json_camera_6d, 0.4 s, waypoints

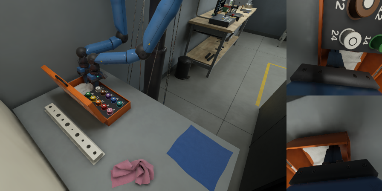R -434 -109 1064, -9 82 57, 62 -40 67, 4. L -347 -57 1015, -15 77 61, -63 41 -67, 2. Base. Camera 701, 4 -73 -69
{"right": {"position": [-0.434, -0.109, 1.064], "rotation": [-0.776, -0.414, 0.475, 0.624, -0.403, 0.669], "gripper": 0.004}, "left": {"position": [-0.347, -0.057, 1.015], "rotation": [0.766, 0.484, -0.423, -0.626, 0.407, -0.665], "gripper": 0.002}, "base": [0.000, 0.000, 0.000]}

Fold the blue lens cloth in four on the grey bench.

{"right": {"position": [-0.434, -0.109, 1.064], "rotation": [-0.776, -0.415, 0.475, 0.625, -0.403, 0.668], "gripper": 0.016}, "left": {"position": [-0.347, -0.057, 1.014], "rotation": [0.765, 0.484, -0.424, -0.626, 0.408, -0.665], "gripper": 0.016}, "base": [0.000, 0.000, 0.000]}
